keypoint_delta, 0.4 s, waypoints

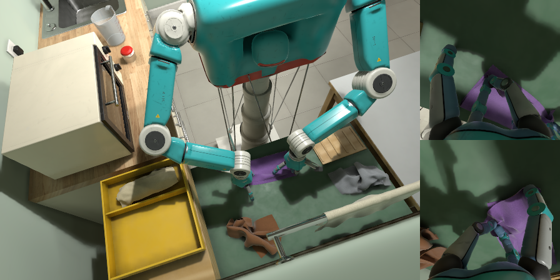R -5 999 320, 0 100 0, 88 0 47, 0, tips 0 7 119, 75 0 121, 0 20 120, -75 0 121. L 204 1002 371, 2 100 -7, 13 -7 -99, 0, tips 0 4 124, 75 0 122, 0 -4 127, -75 0 122. Base. Camera 1773, -12 88 46, 99 14 0

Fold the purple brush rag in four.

R500500500501500499500500500t500510492i502500500m500482491r499500500 L501500500498500500498500500t500483488i502500499m500530480r498500499 B500500500
